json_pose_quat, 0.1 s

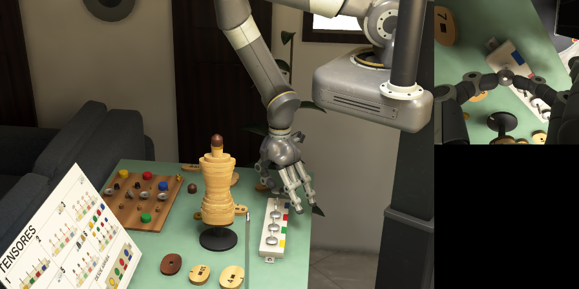R 297 67 70, 0 0 -100, -98 19 0, 20, tips 0 -24 158, 30 104 172, 0 19 160, -30 113 167. Base. Camera -520 1336 981, 56 -69 -45, -78 -63 -1
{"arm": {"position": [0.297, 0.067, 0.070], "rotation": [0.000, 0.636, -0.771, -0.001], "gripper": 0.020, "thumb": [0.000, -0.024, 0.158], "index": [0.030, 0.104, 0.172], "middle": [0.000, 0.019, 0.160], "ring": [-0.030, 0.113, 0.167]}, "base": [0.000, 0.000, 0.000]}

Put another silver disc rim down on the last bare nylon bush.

{"arm": {"position": [0.294, 0.067, 0.068], "gripper": 0.006, "thumb": [0.000, -0.021, 0.157], "middle": [0.000, 0.016, 0.158]}}
